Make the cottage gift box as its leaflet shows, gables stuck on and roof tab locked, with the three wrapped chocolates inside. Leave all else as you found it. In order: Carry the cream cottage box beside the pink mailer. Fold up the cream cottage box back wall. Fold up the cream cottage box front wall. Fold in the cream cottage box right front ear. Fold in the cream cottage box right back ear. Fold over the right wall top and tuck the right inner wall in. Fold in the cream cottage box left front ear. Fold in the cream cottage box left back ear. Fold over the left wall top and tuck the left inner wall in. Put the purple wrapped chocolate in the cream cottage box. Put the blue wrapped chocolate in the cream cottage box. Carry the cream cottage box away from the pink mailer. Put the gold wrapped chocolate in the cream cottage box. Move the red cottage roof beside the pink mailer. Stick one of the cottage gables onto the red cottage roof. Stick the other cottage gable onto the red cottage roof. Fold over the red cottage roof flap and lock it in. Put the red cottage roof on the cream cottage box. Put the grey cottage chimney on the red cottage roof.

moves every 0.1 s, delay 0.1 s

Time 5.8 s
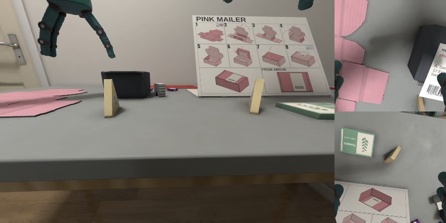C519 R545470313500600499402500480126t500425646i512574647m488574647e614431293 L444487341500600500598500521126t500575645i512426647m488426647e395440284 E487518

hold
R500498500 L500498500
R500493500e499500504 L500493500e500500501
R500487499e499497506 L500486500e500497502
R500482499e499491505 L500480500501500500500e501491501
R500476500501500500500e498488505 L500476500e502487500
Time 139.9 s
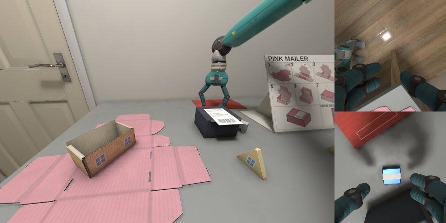C526 R555550375499600491591497459055t500463645i512535647m488536646e594451330 L404521229500600500416500554025t500522645i512480646m488479647e393455154 E455525

R500509497500499501500
R500518495500498501500
R500521496
R499520499
R499516500
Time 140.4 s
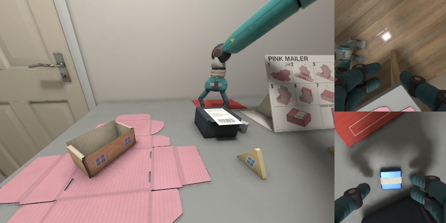C526 R555557373498600491592498461055t500463645i512535647m488536646e592453331 L404521229500600500416500554025t500522645i512480646m488479647e393455154 E455525

R500511500
R500506500
hold
hold
hold
R501501500t500504500i500496500m500496500
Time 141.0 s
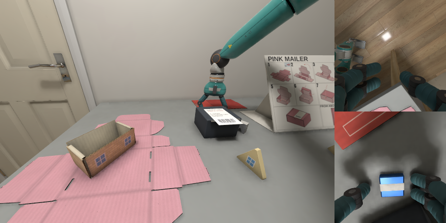C526 R555561373499600491592498460055t500463645i512536646m488536646e590455333 L404521229500600500416500554025t500522645i512480646m488479647e394455154 E455525

R501500500t500512500i500488500m500488500
R500499500t500512500
Rt500512500i500488500m500488500
Rt500511500i500488500m500488500
Rt500501500i500499500m500499500
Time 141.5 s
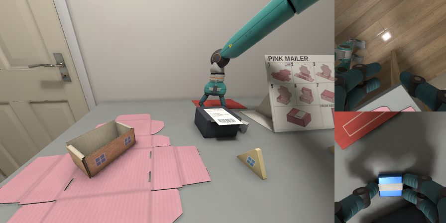C526 R555560373498600491592498461031t500476646i512524647m488524647e591454332 L404521229500600500416500554025t500522645i512480646m488479647e393455154 E455525

R500499500t500504498i500498499m500498499
R500491500t500507497i500496498m500496498
R500481500t500509497i500495498m500495498
R499471499501499500500t500510497i500493498m500492498
R498465497500498500500t500509497
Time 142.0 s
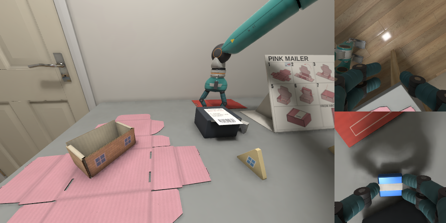C526 R555555373498600491592498461030t500477645i512524646m488523647e593453331 L404521229500600500416500554025t500522645i512480646m488479647e393455154 E455525

R493461495500495500500
R488460492501491500500m500493498
R481459488501488501500
R475461484500486501500
R470469481501484501500
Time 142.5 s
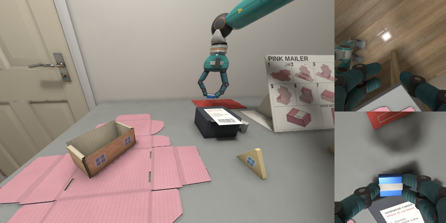C526 R548533369498600493597500475029t500477645i512524646m488523647e599448325 L404521229500600500416500554025t500522645i512480646m488479647e393455154 E455525

R465478478501484501500
R460488475501484501500
R457495473501484500500e478494511
R455498472501484500500e473492513
R454499472501483501500e470493513
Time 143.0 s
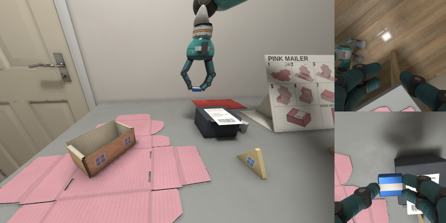C526 R527524356499600495600501506029t500477645i512524646m488523647e594446328 L404521229500600500416500554025t500522645i512480646m488479647e393455154 E455525

R454500472501483501500
R455500472501484501500
R455499472501484501500
R455501471500484501500
R454500472501484501500e456497508
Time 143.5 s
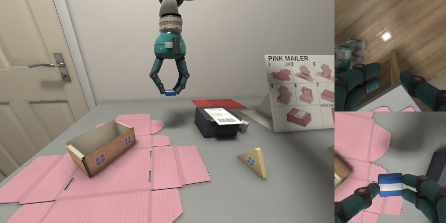C526 R502524341499600497593502537029t500477645i512524646m488523647e575443335 L404521229500600500416500554025t500522645i512480646m488479647e393455154 E455525

R454500472501484501500e454496505
R455500472501483500500e452497502
R456502472501483500500e451498499
R457507473501483501500
R458513474501481501500
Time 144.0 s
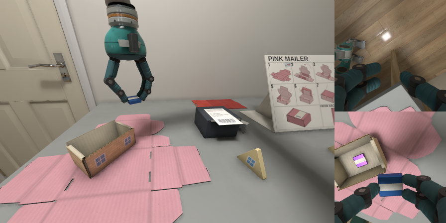C526 R477525326500600498577501564029t500477645i512524646m488523647e549441338 L404521229500600500416500554025t500522645i512480646m488479647e393455154 E455525

R460519476502479501500
R465524478502479500500
R479517486501487500500
R493506495
hold
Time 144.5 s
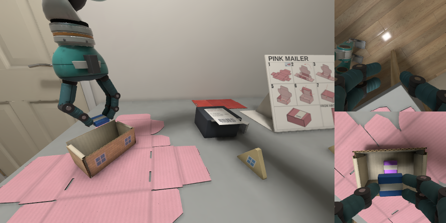C526 R460534316500600500553500585029t500477645i512524646m488523647e527448335 L404521229500600500416500554025t500522645i512480646m488479647e394455154 E455525

hold
hold
hold
R500510501
R500519502499500500500
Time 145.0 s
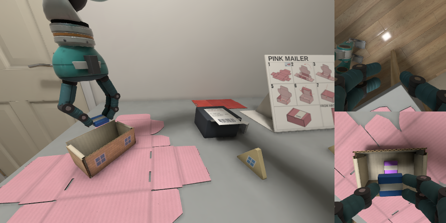C526 R460534316499600500554500584029t500477645i512524646m488523647e527448335 L404521229500600500416500554025t500522645i512480646m488479647e393455154 E455525

R500524501
R500525501e493511500
R500525500
R500524500
R500520500
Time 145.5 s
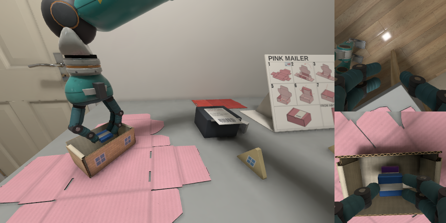C526 R460547316500600499554501584029t500477645i512524646m488523647e524454336 L404521229500600500416500554025t500522645i512480646m488479647e393455154 E455525

R500516500
R499512500
R500509500
R500505500
hold
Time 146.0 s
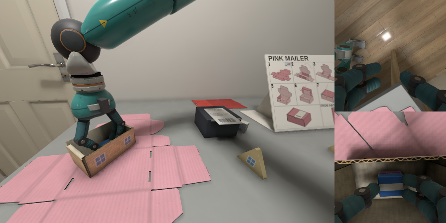C526 R460555316500600499554501584029t500477645i512524646m488523647e522459336 L404521229500600500416500554025t500522645i512480646m488479647e393455154 E455525

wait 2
Rt500504499i500496499m500496499
Rt500501500i500499500m500499500
Rt500499500i500502500m500502500
Rt500498500i500503500m500503500
Rt500498500i500503500m500503500
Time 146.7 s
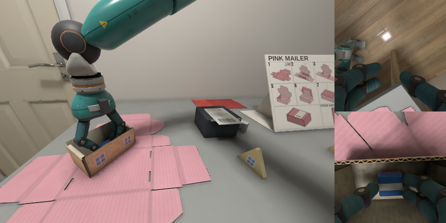C526 R460555316500600499554501584032t500476646i512525647m488525647e522459336 L404521229500600500416500554025t500522645i512480646m488479647e393455154 E455525

Rt500497500
Ri500501500
hold
hold
R500498500
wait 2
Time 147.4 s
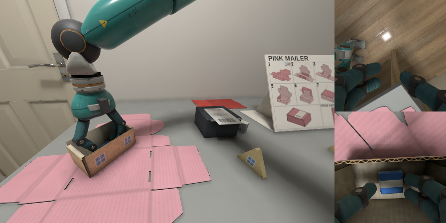C526 R460554317500600500554501584038t500472646i512527647m488527647e522459336 L404521229500600500416500554025t500522645i512480646m488479647e393455154 E455525

hold
hold
R500491500t500496500i500503500m500504500
R500481500t500487500i500512500m500512500
R500474500t500480500i500520500m500520500
R501472500500502499500t500475500i500525500m500525500
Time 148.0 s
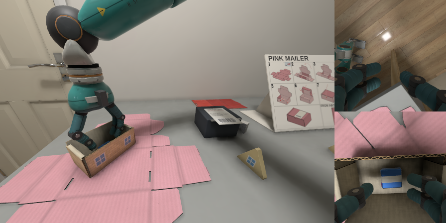C526 R460549316500600499553501585052t500465646i512534647m488534647e523457336 L404521229500600500416500554025t500522645i512480646m488479647e393455154 E455525

R500472500500507499500t500476500i500525500m500527500
R500476499500513500500t500478500i500521500m500525499e504483497
R500483500500521500500i500515500m500515499e503486497
R500490500500529500500t500491499i500509499m500508499e501490498
R500497500499535500500t500494499e499495499
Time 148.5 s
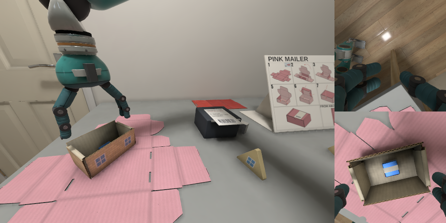C526 R460537316500600500573500568119t500432646i512567647m488568647e526449335 L404521229500600500416500554025t500522645i512480646m488479647e393455154 E455525

R500498500499538500500m500501500
R500498500500540500500t500499500i500501500
R500499500500540500500
R500499500500540500500
R500500500500539500500e496493496
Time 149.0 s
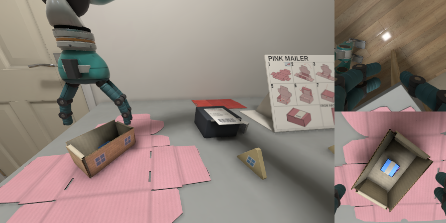C526 R460535316500600500600500502124t500428646i512570647m488570647e525446334 L404521229500600500416500554025t500522645i512480646m488479647e393455154 E455525

R500501500499535500500
R500500500499530500500
R500502501500522500500
R500503500500513500500
R500505500500506500500
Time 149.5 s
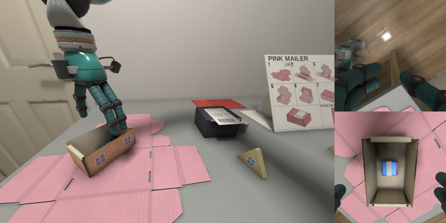C526 R460536316500600500586500449124t500429646i512570647m488570647e524444333 L404521229500600500416500554025t500522645i512480646m488479647e393455154 E455525

R500506500
R500506500
R500507500
R500510500
R500512500
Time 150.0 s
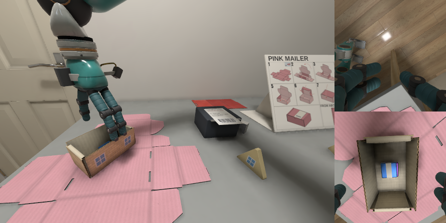C526 R460540316500600500585500447124t500429646i512570647m488570647e523445333 L404521229500600500416500554025t500522645i512480646m488479647e393455154 E455525

R500515500
R500517500
R500518500
R500517500
R500510500
